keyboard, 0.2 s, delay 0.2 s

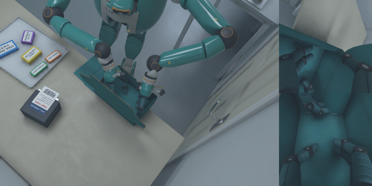R 96 1090 505, 44 74 -51, -63 -15 -76, 36, tips 0 -27 145, 12 26 147, -12 27 146. L 175 1049 411, -15 79 -59, -18 -61 -77, 61, tips 0 40 145, 12 -38 147, -12 -38 147. Base. Camera 1963, 15 89 42, 99 -17 0

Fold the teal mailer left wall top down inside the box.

R> z6 L> d3 f3 w1 q1 x3
